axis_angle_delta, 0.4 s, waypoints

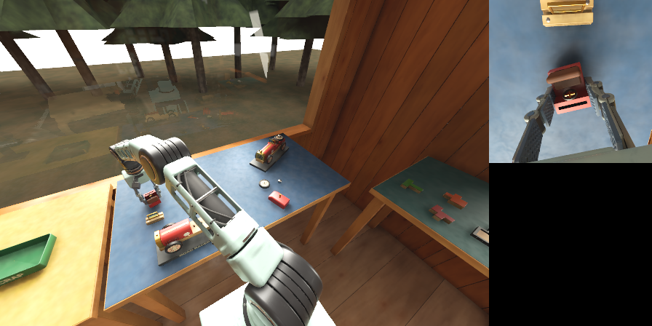R 644 276 33, 1 0 -100, -22 97 0, 51. Base. Camera -4 97 677, 68 -34 -65, -45 -89 0

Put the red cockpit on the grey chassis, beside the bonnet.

position: -8.9 -5.5 7.5; rotation: 0.01 0.00 1.00 26.2; gripper: 4.0
